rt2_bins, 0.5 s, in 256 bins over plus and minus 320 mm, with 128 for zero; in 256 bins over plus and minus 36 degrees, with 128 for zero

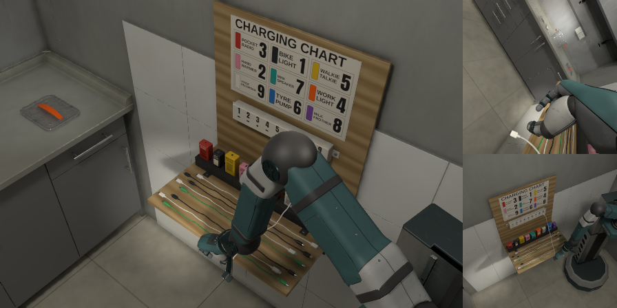R 88 -521 896, -23 -8 -97, 35 -94 -1, 15, tips 15 26 124, 15 67 125, 6 44 74. Base. Camera 514 116 1989, -45 -59 -67, -80 60 0

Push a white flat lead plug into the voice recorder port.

0 130 128 126 124 123 123 216 128 128 128 128 128 128 128 128 128 128 128 128
